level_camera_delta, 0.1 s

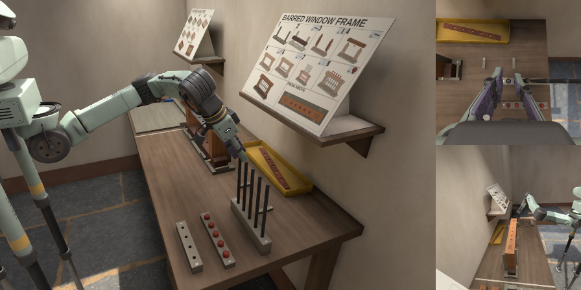R 64 388 667, 46 86 19, 38 0 -92, 22. Base. Camera 622, 0 48 88, 100 0 0

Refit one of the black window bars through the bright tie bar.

R500499500500500500478
